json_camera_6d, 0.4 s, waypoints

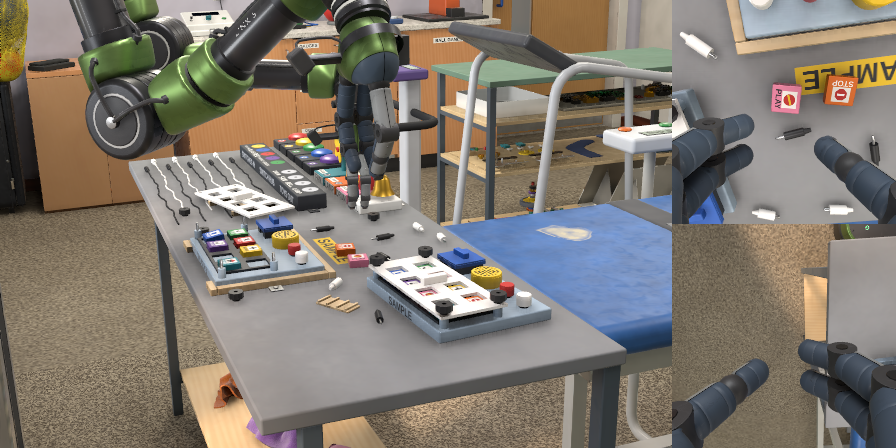R 37 -69 993, 4 95 30, -35 -27 90, 20, tips 0 -19 145, 12 18 147, -12 18 147. L 37 -51 1660, 4 96 28, -10 -28 96, 41, tips 0 29 145, 12 -28 147, -12 -28 147. Base. Camera 1387, -3 -95 -30
{"right": {"position": [0.037, -0.069, 0.993], "rotation": [-0.937, 0.138, -0.320, -0.347, -0.273, 0.897], "gripper": 0.020, "thumb": [0.000, -0.019, 0.145], "index": [0.012, 0.018, 0.147], "middle": [-0.012, 0.018, 0.147]}, "left": {"position": [0.037, -0.051, 1.660], "rotation": [-0.994, 0.063, -0.085, -0.099, -0.276, 0.956], "gripper": 0.041, "thumb": [0.000, 0.029, 0.145], "index": [0.012, -0.028, 0.147], "middle": [-0.012, -0.028, 0.147]}, "base": [0.000, 0.000, 0.000]}

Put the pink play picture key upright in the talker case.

{"right": {"position": [0.039, 0.005, 1.017], "rotation": [-0.937, 0.138, -0.320, -0.347, -0.273, 0.897], "gripper": 0.020, "thumb": [0.000, -0.019, 0.145], "index": [0.012, 0.018, 0.146], "middle": [-0.012, 0.018, 0.147]}, "left": {"position": [0.039, 0.025, 1.685], "rotation": [-0.994, 0.063, -0.085, -0.099, -0.276, 0.956], "gripper": 0.041, "thumb": [0.000, 0.031, 0.145], "index": [0.012, -0.029, 0.147], "middle": [-0.012, -0.030, 0.147]}, "base": [0.000, 0.000, 0.000]}
